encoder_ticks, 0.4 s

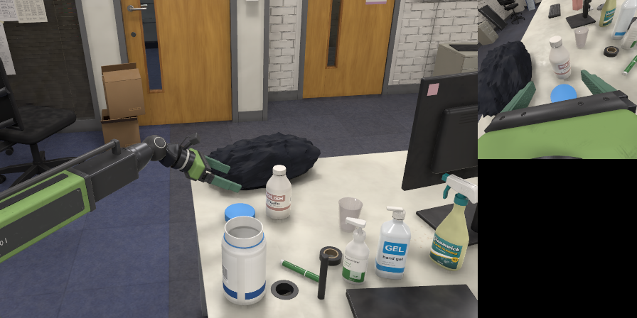R joints 42 129 -45 -48 -124, 565 -652 153, 14 -84 -53, -99 -16 0, 110. Torso joints 518. Camera -613 -529 837, 88 -11 -46, -13 -99 -1
2530,129,1536,1499,642,110,518

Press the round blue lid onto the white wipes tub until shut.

2529,129,1534,1500,644,110,502
